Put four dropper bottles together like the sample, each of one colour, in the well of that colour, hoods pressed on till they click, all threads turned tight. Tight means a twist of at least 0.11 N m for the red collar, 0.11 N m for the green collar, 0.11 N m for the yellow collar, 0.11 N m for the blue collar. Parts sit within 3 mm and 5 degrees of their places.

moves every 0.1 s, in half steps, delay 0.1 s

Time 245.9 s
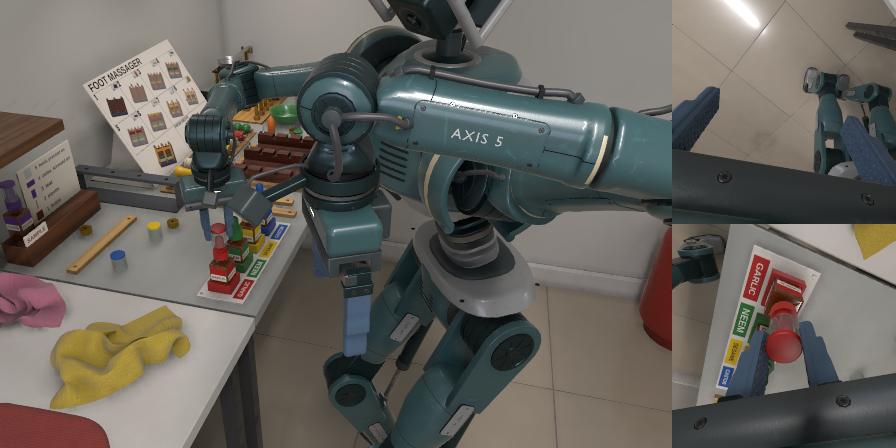C533 R447660487497599511405501467029e453610556 L501600366500600500476500597110e575558356

R500506503500486500500
R500504503500472500500
R499502504497466500500
R497500503497470500500
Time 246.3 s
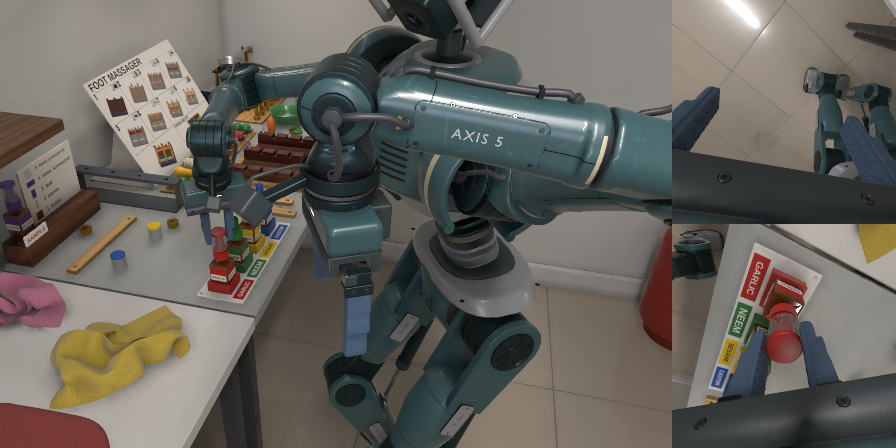C533 R447662487496599510411501455029e453610557 L501600366500600500476500597110e575558356

R499500502498494499500
R500500500497520497500
R500502500494534498500
R500502500494530498500
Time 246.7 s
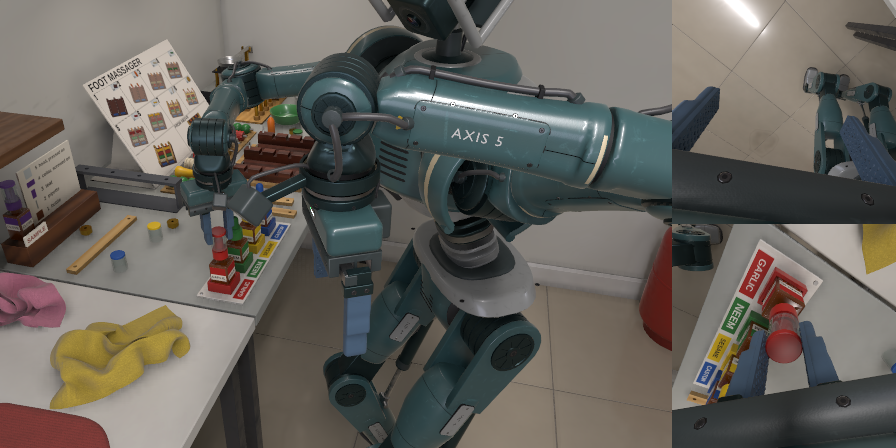C533 R446662488497600508410501456029e454611558 L501600366500600500476500597110e575558356

R500500500497506497500
R500500500497480497500
R500502500493468497500
R500504500491468495500
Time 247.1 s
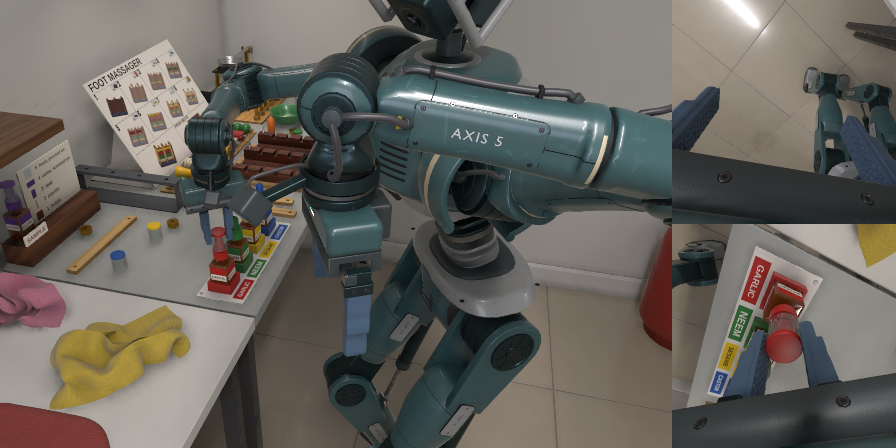C533 R446662488499600504411501455029e455611560 L501600366500600500476500597110e575558356

R500504500494480498500
hold
R498500499500498500500
hold
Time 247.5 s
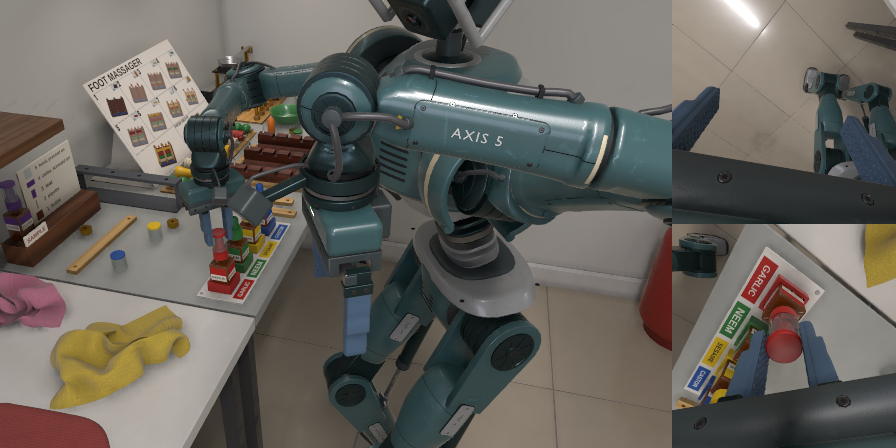C533 R447662488500600501417501445029e455612562 L501600366500600500476500597110e575558356

R500500500
R500500500500500500490
R500506500
R500512500
R500518500
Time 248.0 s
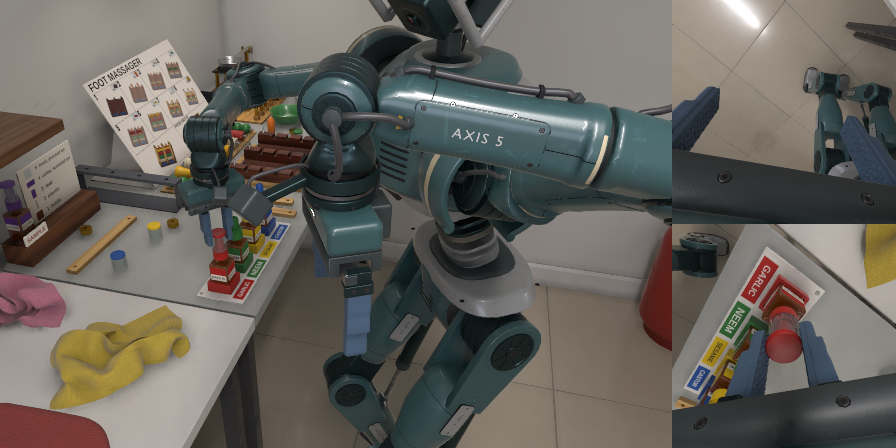C533 R447662488500600501417501444029e455612561 L502600366500600500476500597110e575558356

R500522500
R500528500
R500532500
R497532500
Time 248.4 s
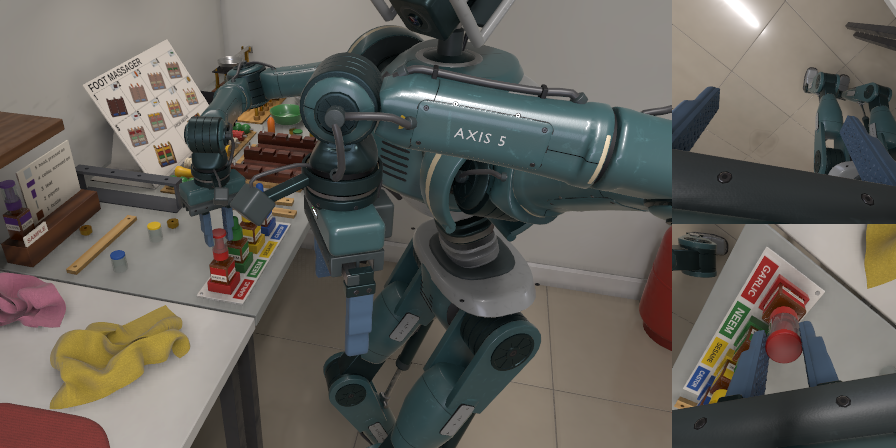C533 R447663488500600501417500444028e456612561 L502600366500600500476500597110e575558356

R497534500
hold
hold
R499536502
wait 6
R497504500
R498504499501500498514
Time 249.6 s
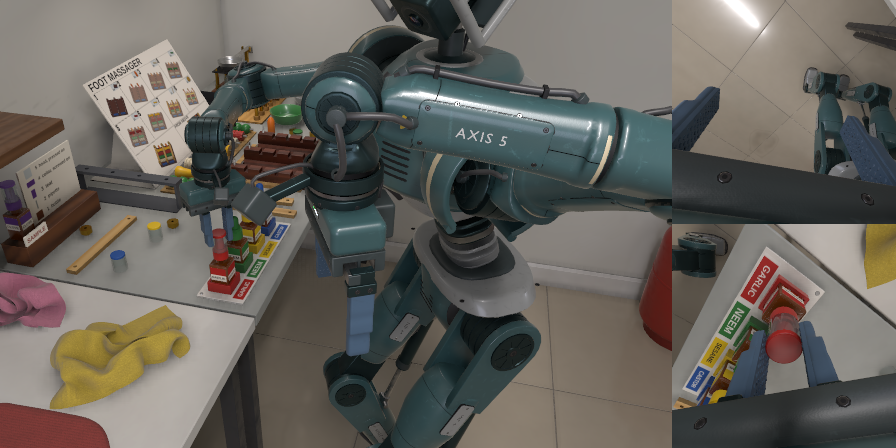C533 R447663488500600501417501444028e456612561 L502600366500600500476500597110e575558356

hold
hold
hold
R499498502
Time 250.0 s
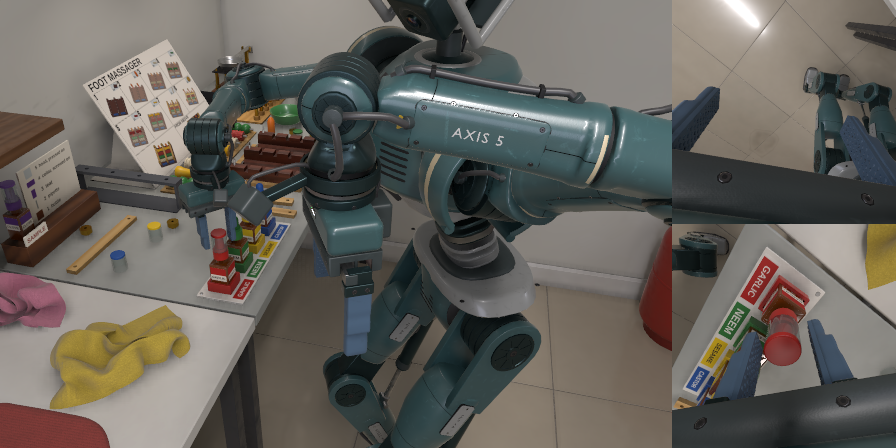C533 R446663487501600501417501444042e455612561 L502600366500600500476500597110e575558356

R499490502500504500500
R500476500500506500500
R497458500500508500500
R489450504500510500500
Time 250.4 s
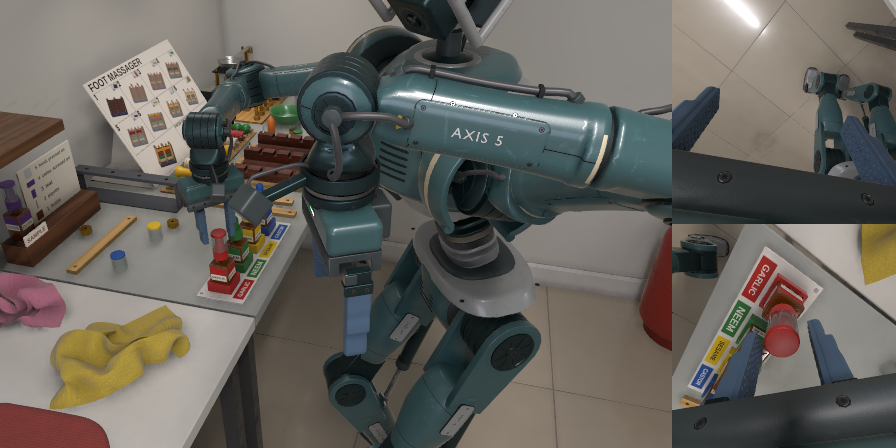C533 R446658488501600501415501447042e455610561 L501600366500600500476500597110e575558356

R467462509500514500500
R445486517500516500500
R426510522500516500500
R413530525500518500500
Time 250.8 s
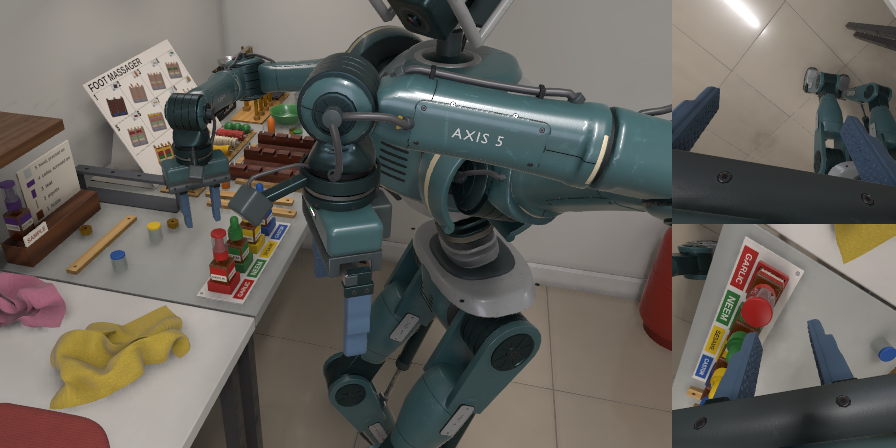C533 R435654491501600501410501457042e455608562 L501600366500600500476500597110e575558356

R410544526500520500500
R410548526500522500500
R410548526499522502500
R412548527500520503500
